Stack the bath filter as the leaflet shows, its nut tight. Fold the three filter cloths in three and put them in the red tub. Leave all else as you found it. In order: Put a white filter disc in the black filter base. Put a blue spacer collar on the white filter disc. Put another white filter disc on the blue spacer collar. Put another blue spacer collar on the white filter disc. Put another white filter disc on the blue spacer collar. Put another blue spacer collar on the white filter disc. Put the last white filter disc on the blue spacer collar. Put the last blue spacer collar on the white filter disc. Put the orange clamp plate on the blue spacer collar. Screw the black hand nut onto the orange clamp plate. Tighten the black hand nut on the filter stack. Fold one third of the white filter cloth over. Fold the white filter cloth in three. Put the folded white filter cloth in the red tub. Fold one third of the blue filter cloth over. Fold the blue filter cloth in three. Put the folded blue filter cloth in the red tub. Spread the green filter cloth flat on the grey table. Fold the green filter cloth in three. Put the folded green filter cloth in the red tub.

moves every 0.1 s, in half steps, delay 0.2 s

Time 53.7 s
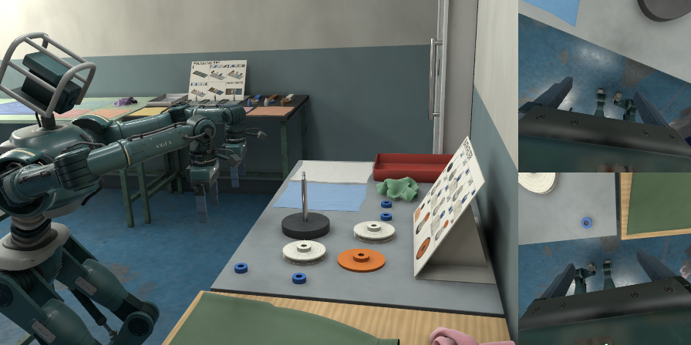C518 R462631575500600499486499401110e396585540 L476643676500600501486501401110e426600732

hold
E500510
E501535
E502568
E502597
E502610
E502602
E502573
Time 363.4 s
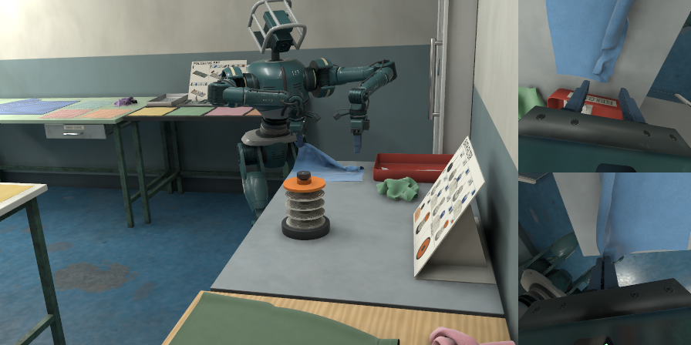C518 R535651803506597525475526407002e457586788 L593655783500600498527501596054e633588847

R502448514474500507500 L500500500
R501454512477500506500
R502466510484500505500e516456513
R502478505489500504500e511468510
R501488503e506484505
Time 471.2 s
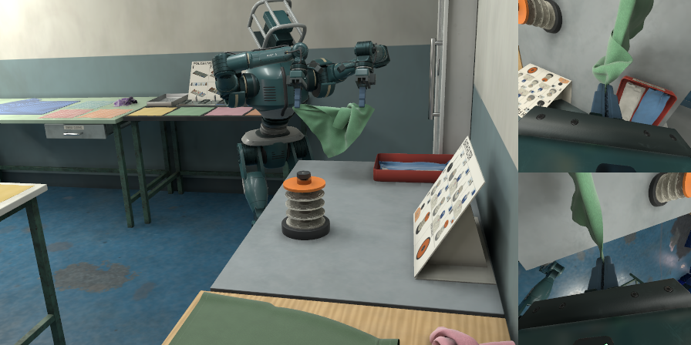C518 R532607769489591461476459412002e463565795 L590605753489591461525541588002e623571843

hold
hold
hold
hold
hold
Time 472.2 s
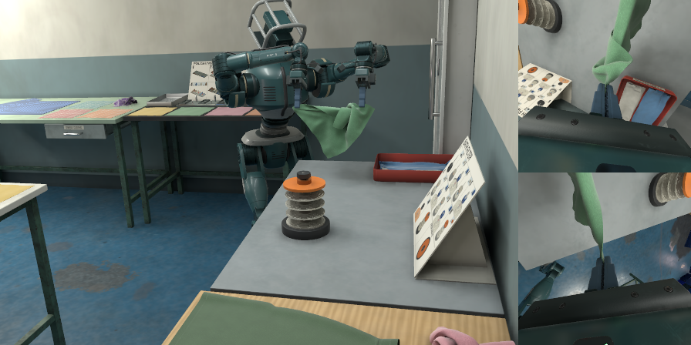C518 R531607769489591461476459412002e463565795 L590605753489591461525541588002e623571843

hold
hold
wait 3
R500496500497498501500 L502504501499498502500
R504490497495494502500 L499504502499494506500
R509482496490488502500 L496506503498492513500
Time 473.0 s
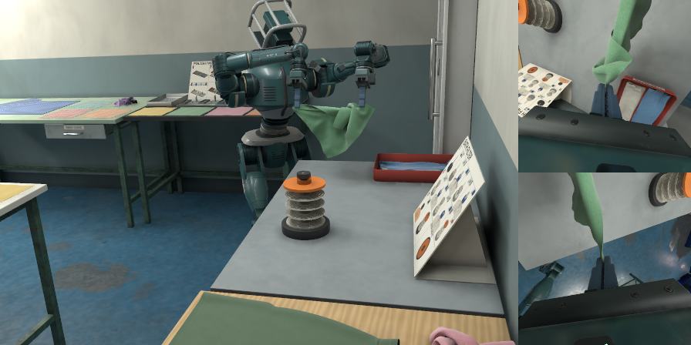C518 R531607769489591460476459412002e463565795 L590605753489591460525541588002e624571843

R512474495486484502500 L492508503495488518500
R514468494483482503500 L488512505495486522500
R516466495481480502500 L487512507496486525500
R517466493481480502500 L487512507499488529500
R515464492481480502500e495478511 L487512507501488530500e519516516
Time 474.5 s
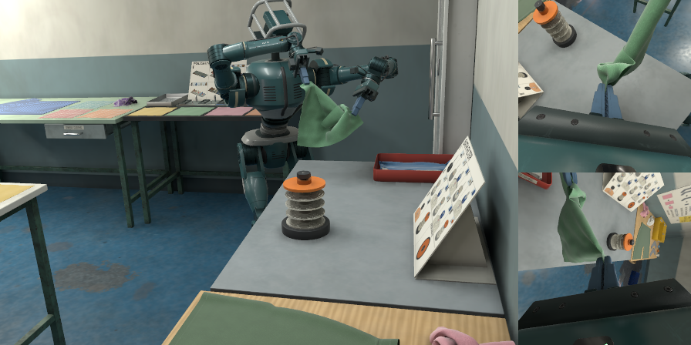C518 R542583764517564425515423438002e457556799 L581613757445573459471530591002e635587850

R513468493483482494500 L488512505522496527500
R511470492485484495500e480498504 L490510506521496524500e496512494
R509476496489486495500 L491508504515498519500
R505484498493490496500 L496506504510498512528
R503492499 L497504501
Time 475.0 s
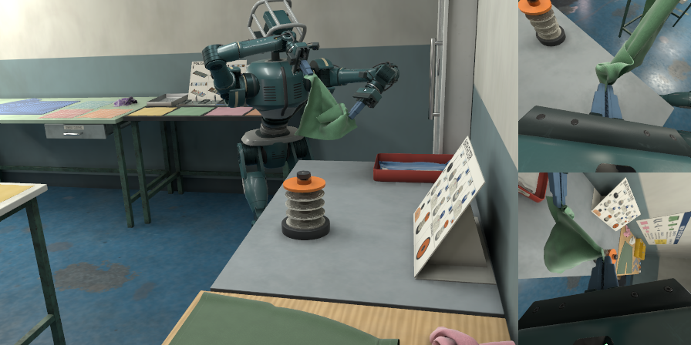C518 R545575762533552421521415452002e452556800 L578616759430564469463505593002e634592848

hold
L500500500500500500500
hold
hold
L500500500500500500510
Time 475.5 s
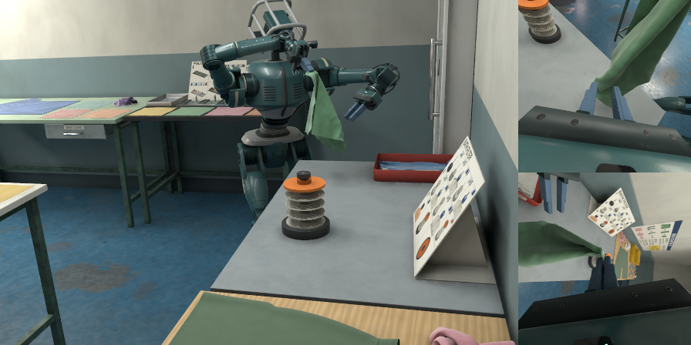C518 R546573762536550421522414455002e452557800 L578616759427562470462500593030e634592848

L500498500
L502498501
L504496500
L508496502
L512496504498500504500
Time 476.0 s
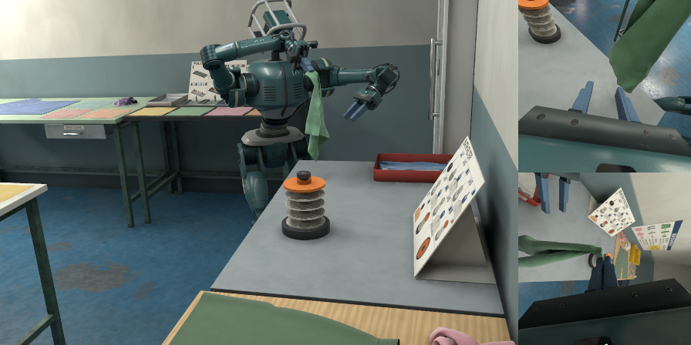C518 R546573762536550421522414455002e452557800 L578616759427562470462500593040e634592848

L518500505497500505500
L524506505496500507500
L528508507498500508500
L528508507498500508500
L526506506496500507500
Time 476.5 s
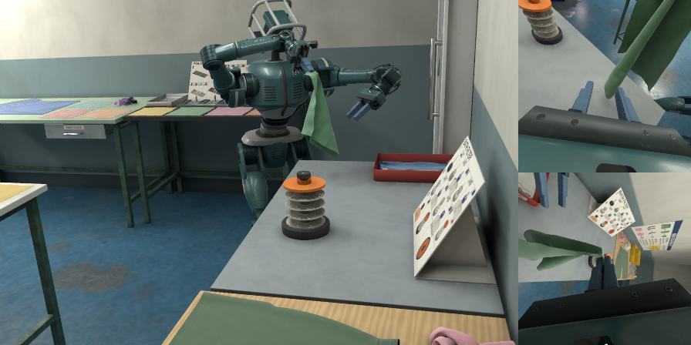C518 R546573762536550421522414455002e452557800 L582616760425559469462501593040e636594850

L518506505496500507500
L512504504
L506502501499500502500
hold
L500500500
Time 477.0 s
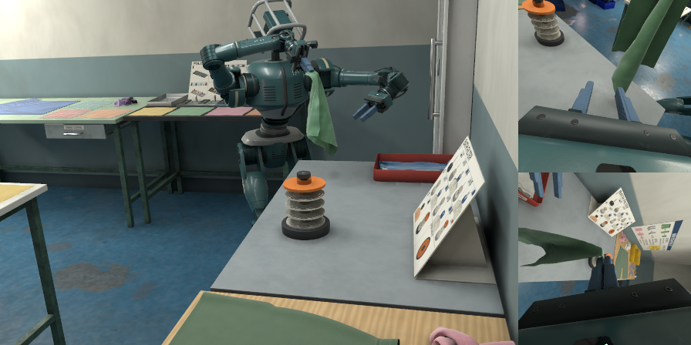C518 R546573762536550421522414455002e452557800 L588618762422554468462500593040e638598854

hold
hold
hold
hold
hold
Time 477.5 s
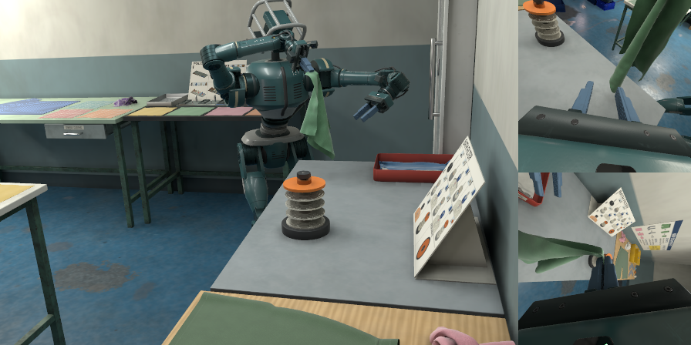C518 R546573762536550421522414455002e452557800 L588617761422553468462501593040e638598854

hold
hold
hold
hold
hold
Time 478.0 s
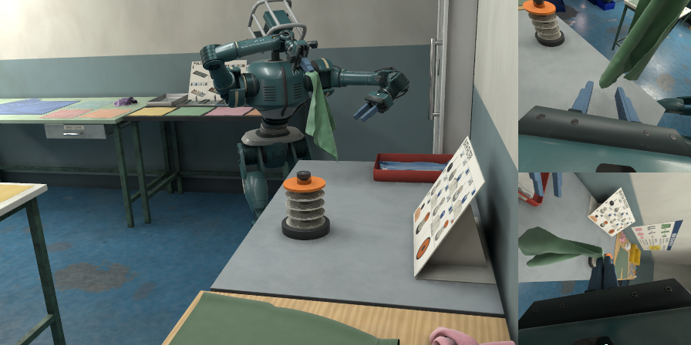C518 R546573762536550421522414455002e452557800 L588617761422553468462500593040e638598854

hold
hold
hold
hold
hold
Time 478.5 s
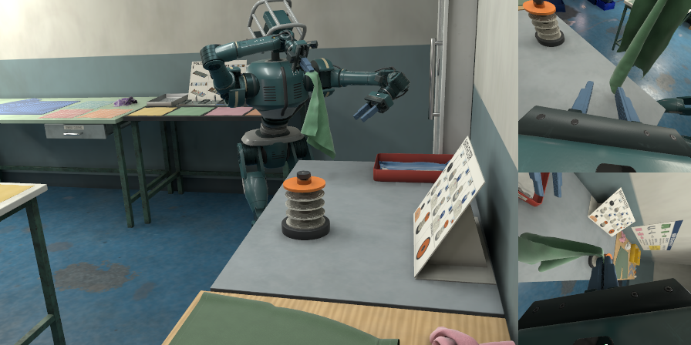C518 R546573762536550421522414455002e452557800 L588617761422553468462501593040e638598854

hold
hold
hold
hold
hold
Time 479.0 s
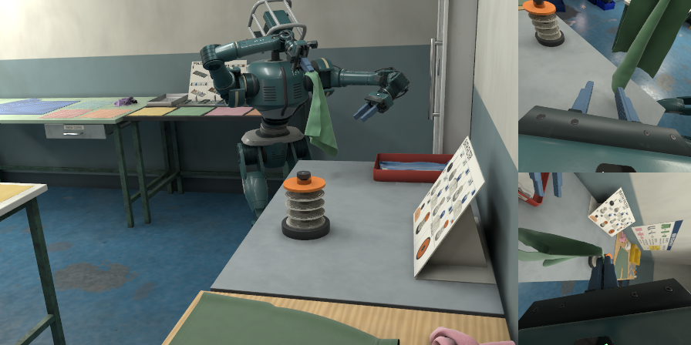C518 R546573762536550421522414455002e452557800 L588617761422553468462501593040e638598853

hold
hold
hold
hold
hold
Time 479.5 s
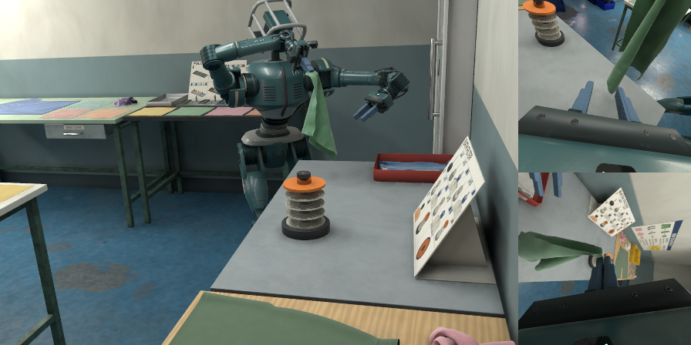C518 R546573762536550421522414455002e452557800 L588617761422553468462501593040e638598853

hold
hold
hold
hold
hold
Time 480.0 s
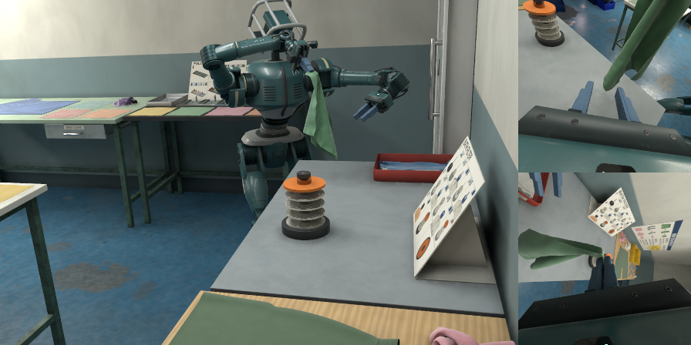C518 R546573762536550421522414455002e452557800 L588617761422553468462501593040e638598854

hold
hold
hold
hold
hold
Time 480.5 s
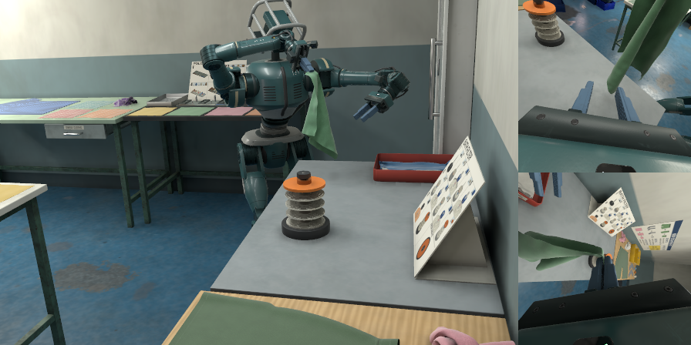C518 R546573762536550421522414455002e452557800 L588617761422553468462501593040e638598854

hold
hold
hold
hold
hold
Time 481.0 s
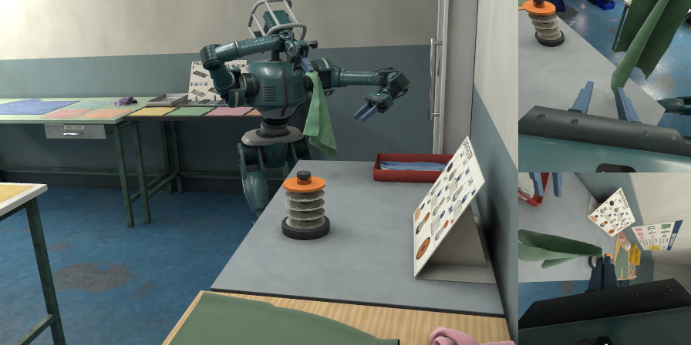C518 R546573762536550421522414455002e452557800 L588617761422553468462501593040e638598854

hold
hold
hold
hold
hold
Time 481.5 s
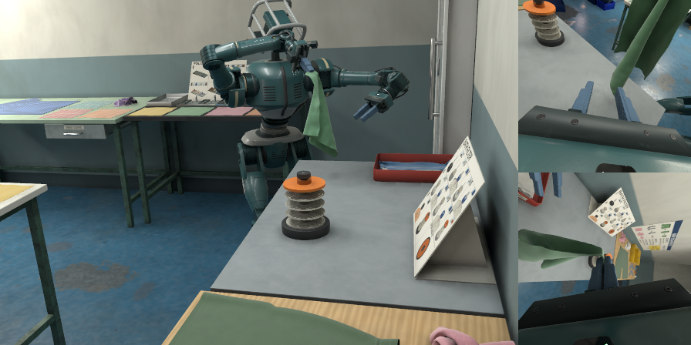C518 R546573762536550421522414455002e452557800 L588617761422553468462501593040e638598854

hold
hold
hold
hold
hold
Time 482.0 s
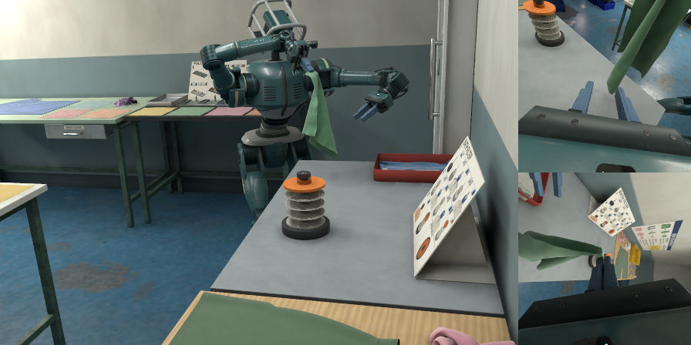C518 R546573762536550421522414455002e452557800 L588617761422553468462501593040e638598854

hold
hold
hold
hold
L493502505499504502496
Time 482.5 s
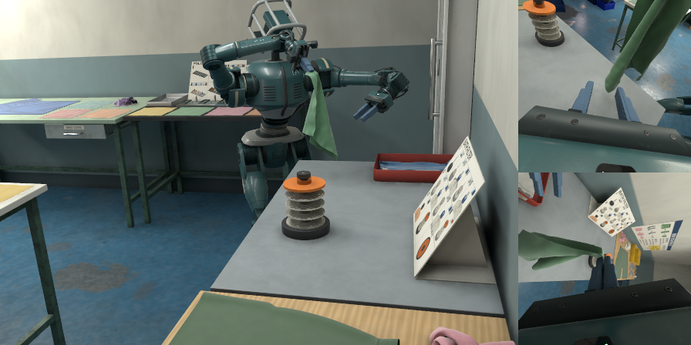C518 R546573762536550421522414455002e452557800 L588617761422553468462501593040e638598854

L482502513500510504500
L466504523498518508500e498504495
L453506530497524510500
L446506536498528513500
R500500500 L443508538498530513500
L445508533496526512500e488538487
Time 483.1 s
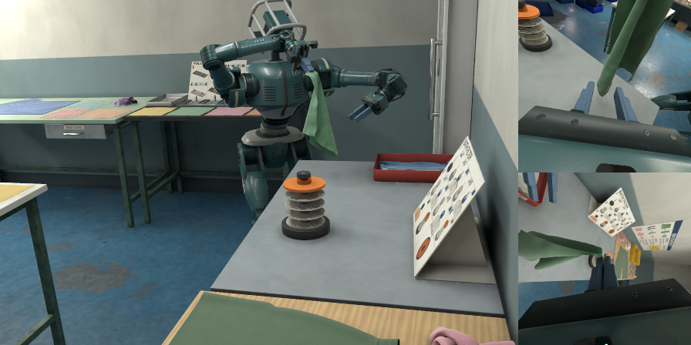C518 R546574762536550421522414455002e452557800 L581618766416549477473500596036e638599853

L447512529496524512500
L454514520500518509500
L459514511501514507500e483530485
L465514507500508504500
L468514506501506503500
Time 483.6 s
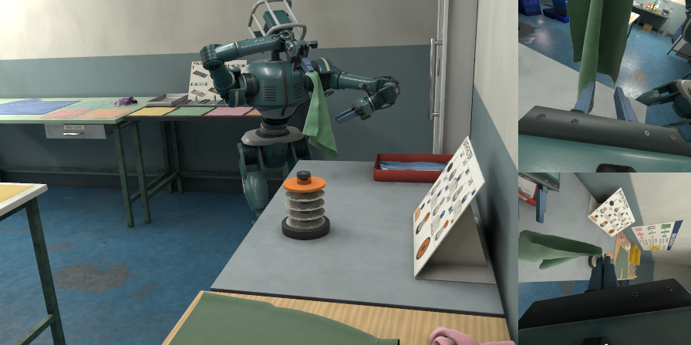C518 R546574762536550421522414455002e452557800 L567621774408540497496500600036e634608848

L473510504
L476510503
L484508501
L488506501
hold
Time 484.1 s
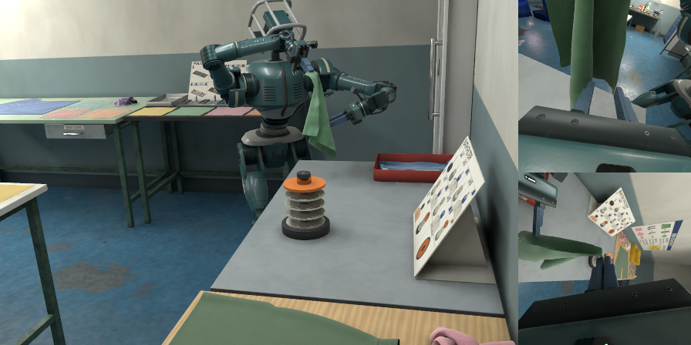C518 R546574762536550421522414455002e452557800 L559624775408538500500500600036e632611847

hold
hold
hold
hold
hold
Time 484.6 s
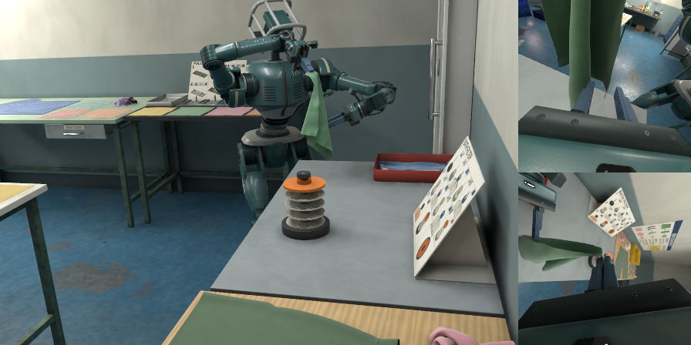C518 R546574762536550421522414455002e452557800 L558625775408538500500500600036e632612847

hold
hold
hold
hold
hold
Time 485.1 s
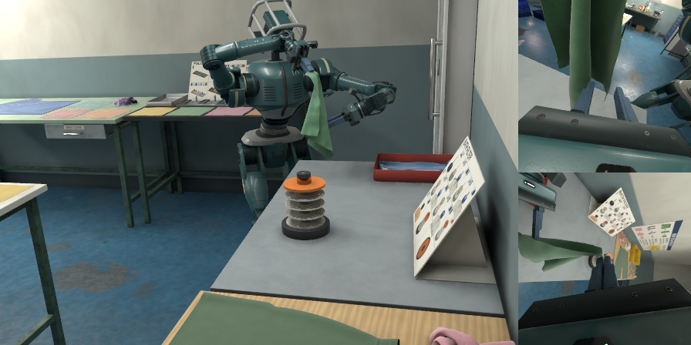C518 R546574762536550421522414455002e452557800 L558625775408538500500500600036e632612847

hold
hold
hold
hold
hold
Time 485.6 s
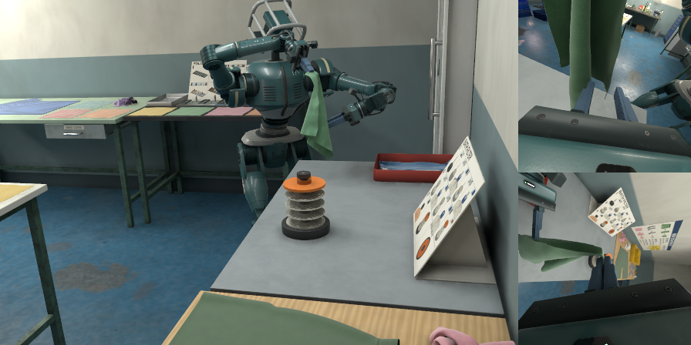C518 R546574762536550421522414455002e452557800 L558625775408538500500500600036e632612847

hold
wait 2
L500500504500500500493
L501500507
L498500508
L496500507500500500496
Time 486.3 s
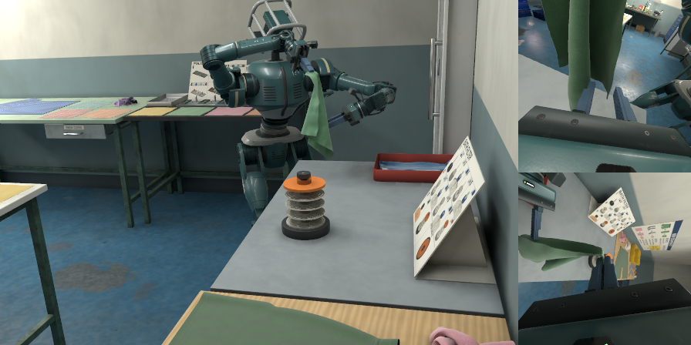C518 R546574762536550421522414455002e452557800 L558625776408538500500500600029e632612847

L494502504
L495502502
L495502502
hold
hold
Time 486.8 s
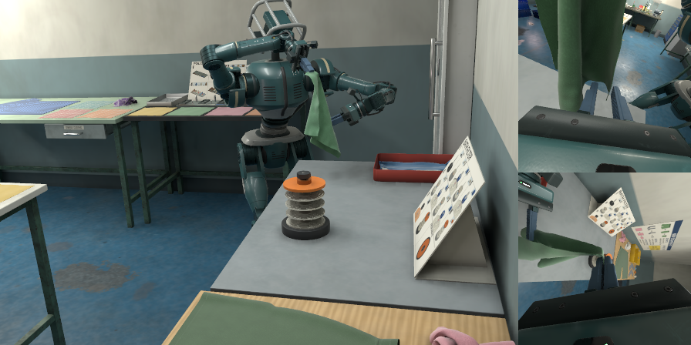C518 R546574762536550421522414455002e452557800 L557625777408538500500500600025e633612848

hold
hold
hold
hold
hold
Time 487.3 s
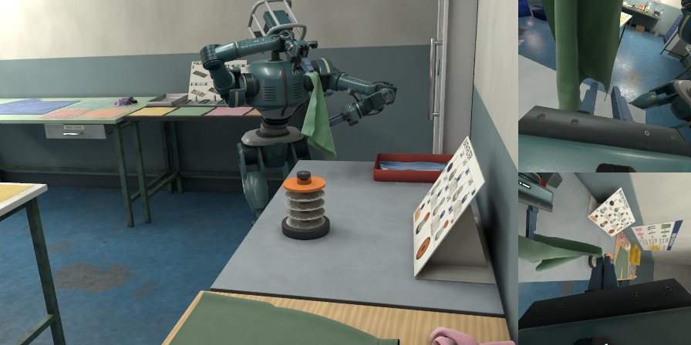C518 R546574762536550421522414455002e452557800 L557625777408538500500500600025e633612848

hold
hold
hold
hold
hold
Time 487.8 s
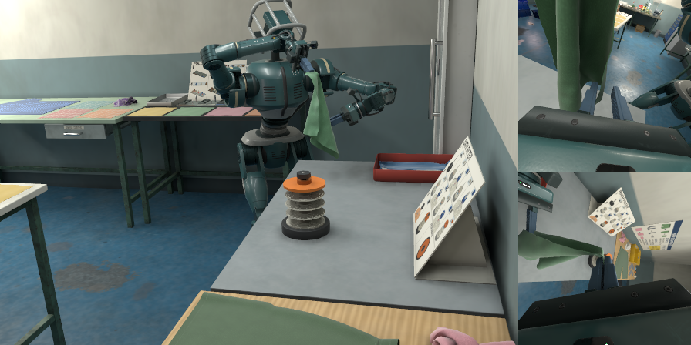C518 R546574762536550421522414455002e452557800 L557625777408538500500500600025e633612848

hold
hold
hold
hold
hold
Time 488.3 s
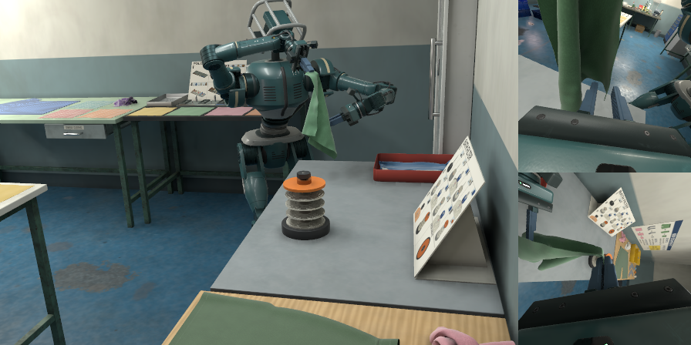C518 R546574762536550421522414455002e452557800 L557625777408538500500500600025e633612848

hold
hold
L497502496500500500493
L496502496
L496502496
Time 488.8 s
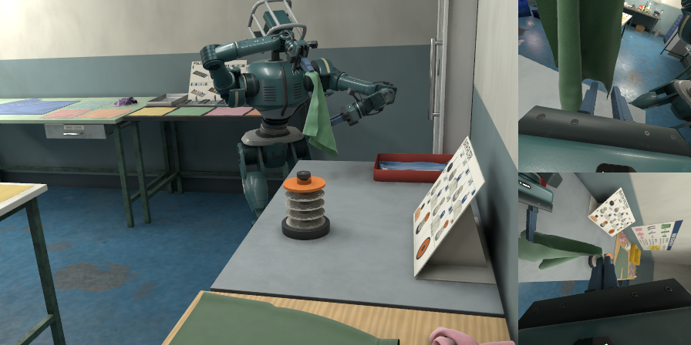C518 R546574762536550421522414455002e452557800 L557625777408538500500500600025e632612848

L496502494500500500493
L499502493
L501500494500500500496
hold
L498500499500500500497
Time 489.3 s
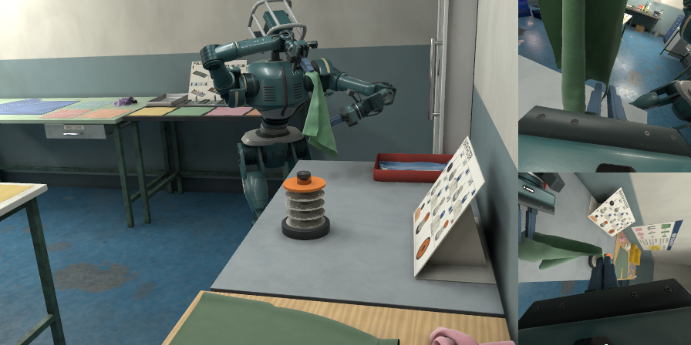C518 R546574762536550421522414455002e452557800 L556626775408538500500500600005e631612846

hold
L500500500
hold
hold
L500500500498500499504
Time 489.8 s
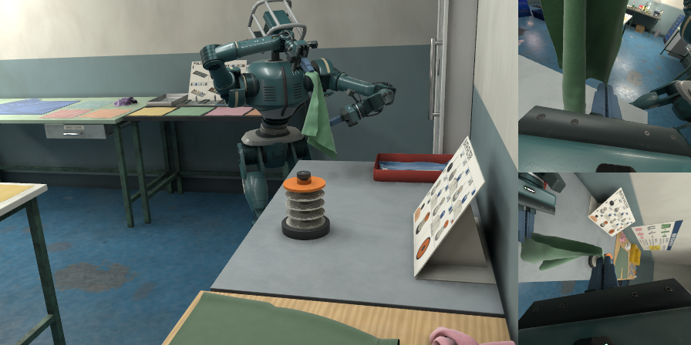C518 R546574762536550421522414455002e452557800 L556626775408538500500500600002e631612846

hold
hold
hold
hold
hold
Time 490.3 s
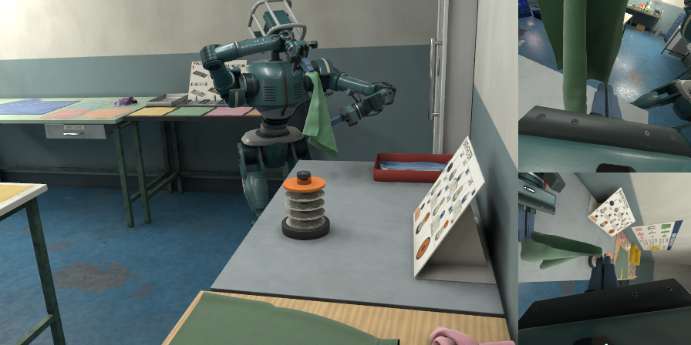C518 R546574762536550421522414455002e452557800 L556626775408538500500501600002e631612846

hold
hold
hold
hold
hold
R497502501502502501500 L505500498499500497500
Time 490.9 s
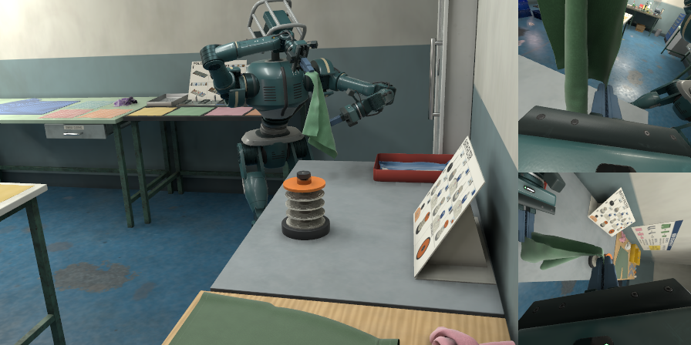C518 R546574762536550421522414455002e452557800 L556626775408538500500500600002e631612846

R493504501504504500500 L512500495496500494500
R488504501506508501500 L521498490496500487500
R484508501511512501500 L527498487492500480500
R480510504513514502500 L532496485489500477500
R480512504513514502500 L535496484489500477500
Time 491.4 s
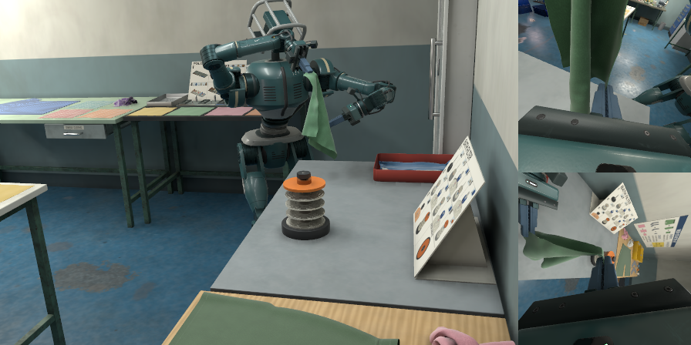C518 R544575763532554422519416449002e452556800 L560625773411546499500504600002e631609846

R480514504515514501500 L536494482489500477500e502462496
R480516504515516501500 L536492482488500474500e500464496
R480518504515516501500 L536490482488500474500e498468495
R482520504514514503500 L534488481488500474500e497470496
R482522504514514503500 L532488480488500476500
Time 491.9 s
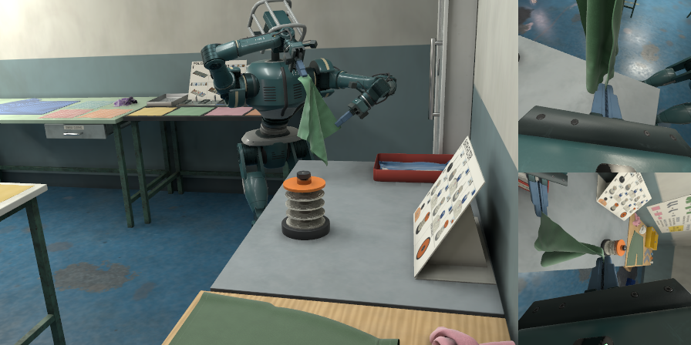C518 R538578764521564426512423437002e453556800 L569624769423564493502514599002e631601845

R482522504515516501500 L530486481488500476500
R484522505515516501500 L530484481488500476500
R487524504513516502500 L528482480488500476500
R488526505513514502500 L528482480488500474500
R489528504515514501500 L525482481488500474500
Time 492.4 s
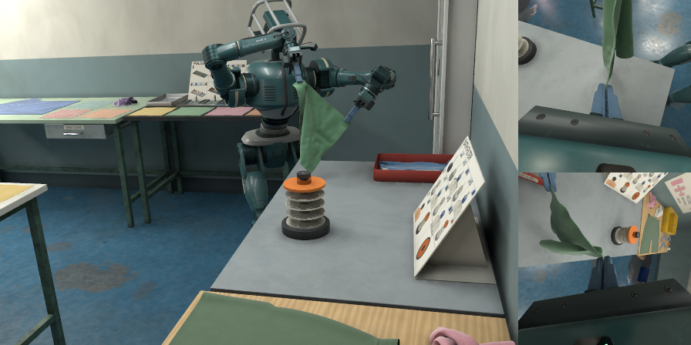C518 R534584765510573433504432427002e454557799 L577620764439578485506524597002e630594843

R489530504515516501500 L523480480488500476500
R491530504515516501500 L523478480488500476500
R493530505514514503500 L522478482488500476500
R496530504514514503500e511504496 L520476483488500476500
R496534504515516501500e513504497 L518474482488500476500
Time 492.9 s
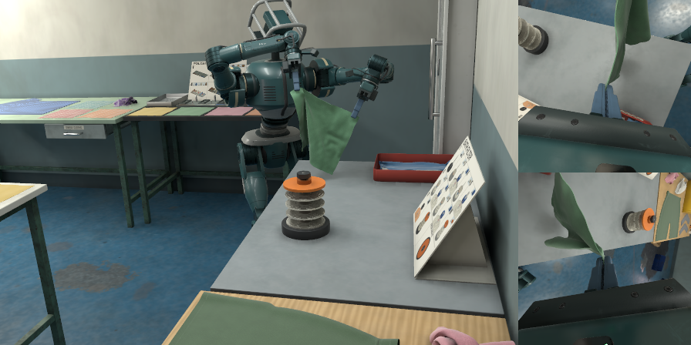C518 R532592766501582442494442419002e457559798 L584614759458587476513532594002e628587842

R498534504513516500500 L516474481488500476500
R501534503513514500500 L513474482488500476500
R503534504515514501500 L513474482488498476500e487464495
R503534504513514502500 L510474485489498477500e487470498
R503530504513514502500 L507476486490500479500e487476495
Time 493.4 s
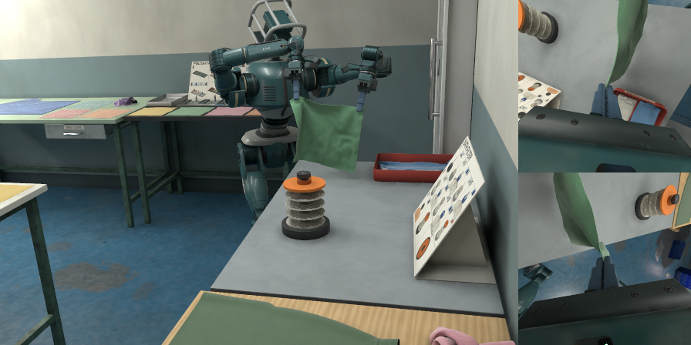C518 R531601767493588454483453413002e461562796 L588608754478591466520539590002e625579841

R504522502509510500500 L505482489493500483500
R502516501506506501500 L505488491495500488500
L502494496
hold
hold
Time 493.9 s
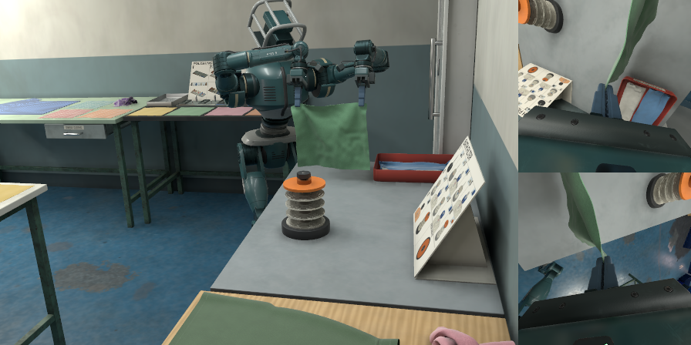C518 R532606767488591460477459412002e463564795 L589603752490591461525541588002e623575840

hold
hold
hold
hold
hold
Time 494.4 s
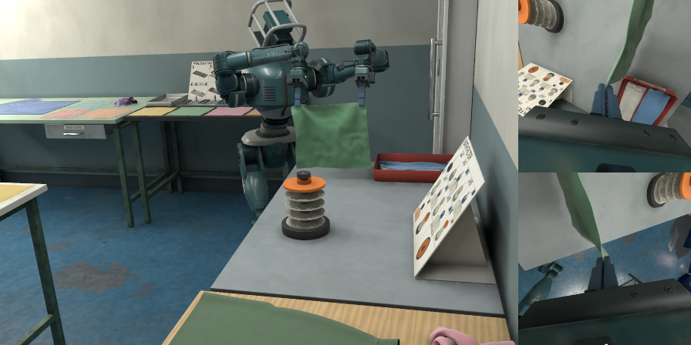C518 R532606767488591460477459412002e463564795 L589603752489591461525541588002e623575840

hold
hold
hold
hold
hold
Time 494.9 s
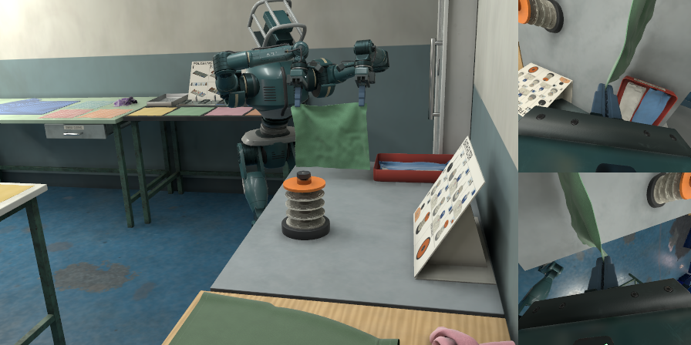C518 R532606767488591460477459412002e463564795 L589603752489591461525541588002e623575840

hold
hold
hold
hold
hold
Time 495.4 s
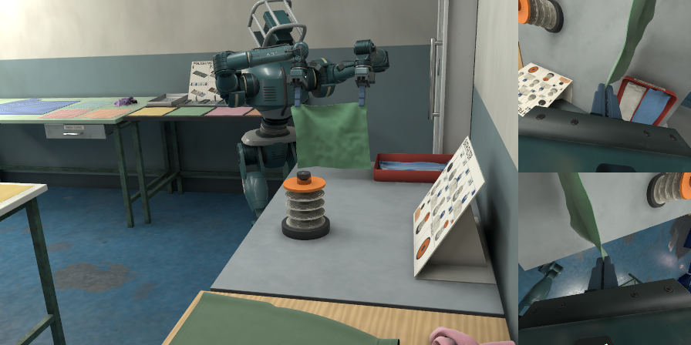C518 R532606767488591460477459412002e463564795 L590603752489591461525541588002e623575840

hold
hold
hold
hold
hold
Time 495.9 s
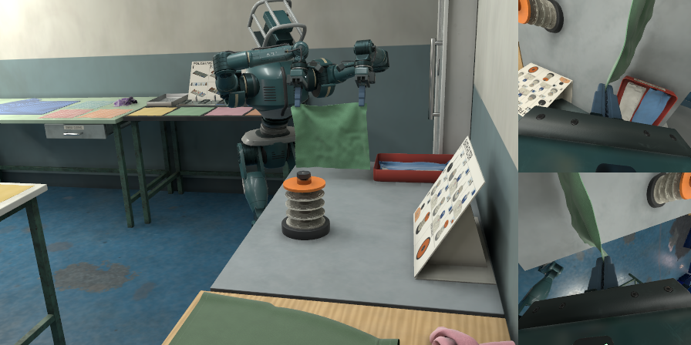C518 R532606767488591460477459412002e463564795 L589603752489591461525541588002e623575840

hold
hold
hold
hold
hold
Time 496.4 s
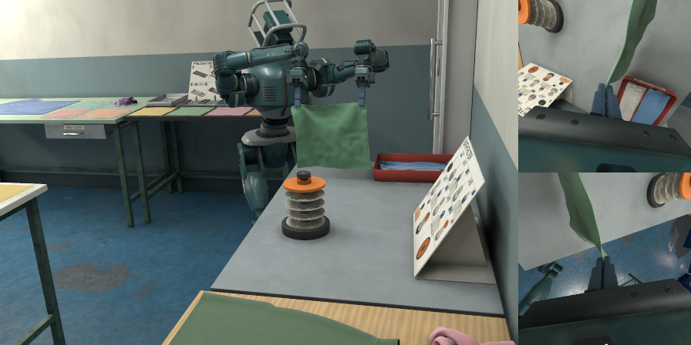C518 R532606767488591460477459412002e463564795 L589603752489591461525541588002e623575840

hold
hold
hold
hold
hold
